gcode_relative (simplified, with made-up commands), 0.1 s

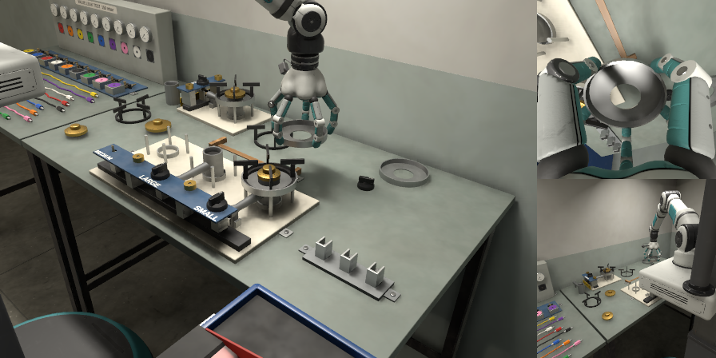R 586 -417 131, 0 0 -100, 21 -98 0, 116, tips 0 -68 146, 62 -20 146, 38 52 146, -39 53 147, -64 -21 146. Base. Camera -214 -1007 589, 65 56 -51, 65 -76 0

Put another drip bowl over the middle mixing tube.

G91 G1 X-4.7 Y5.6 Z6.3 A0.0 B0.0 C0.0 S100.9
